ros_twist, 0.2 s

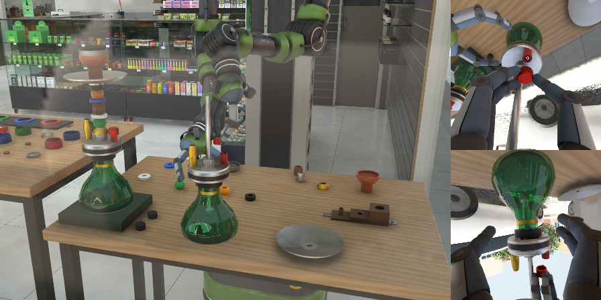R 574 -72 836, 76 45 -47, -51 86 0, 101, tips 0 -60 145, 12 58 146, -12 58 147. L 624 -10 961, 17 -15 -97, 64 77 0, 18, tips 0 18 145, 12 -17 146, -12 -15 147. Base. Camera 1652 321 1277, -91 -28 -31, -29 96 0

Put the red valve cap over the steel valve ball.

right_twist: {linear: {x: 0.000, y: 0.000, z: 0.000}, angular: {x: 0.00, y: 0.00, z: 0.00}}
right_gripper: {position: 0.101}
right_thumb: {thumb_x: 0.000, thumb_y: 0.000, thumb_z: 0.000}
right_index: {index_x: 0.000, index_y: 0.000, index_z: 0.000}
right_middle: {middle_x: 0.000, middle_y: 0.000, middle_z: 0.000}
left_twist: {linear: {x: 0.000, y: 0.000, z: 0.000}, angular: {x: 0.00, y: 0.00, z: 0.00}}
left_gripper: {position: 0.003}
left_thumb: {thumb_x: 0.000, thumb_y: 0.000, thumb_z: 0.000}
left_index: {index_x: 0.000, index_y: 0.000, index_z: 0.000}
left_middle: {middle_x: 0.000, middle_y: 0.000, middle_z: 0.000}
cmd_vel: {linear: {x: 0.000, y: 0.000}, angular: {z: 0.00}}
